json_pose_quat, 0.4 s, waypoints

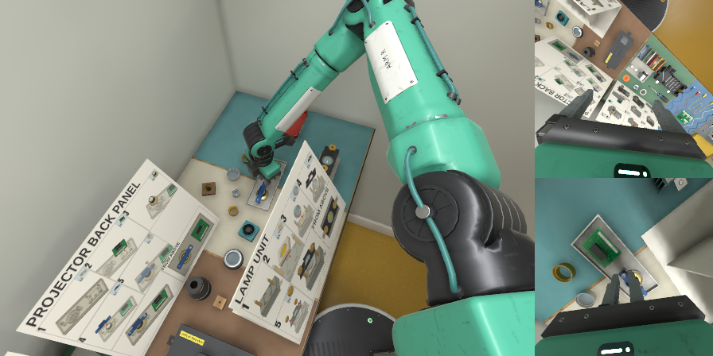R 302 -607 51, -1 0 -100, -55 83 1, 17. L 551 -82 473, 0 0 -100, 0 100 0, 110. Base. Camera 286 -143 853, 1 -50 -86, -99 8 -6
{"right": {"position": [0.302, -0.607, 0.051], "rotation": [0.003, 0.287, -0.958, -0.002], "gripper": 0.017}, "left": {"position": [0.551, -0.082, 0.473], "rotation": [0.001, 0.000, -1.000, -0.001], "gripper": 0.110}, "base": [0.000, 0.000, 0.000]}

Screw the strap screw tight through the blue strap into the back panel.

{"right": {"position": [0.303, -0.607, 0.050], "rotation": [0.002, 0.651, -0.759, -0.004]}}
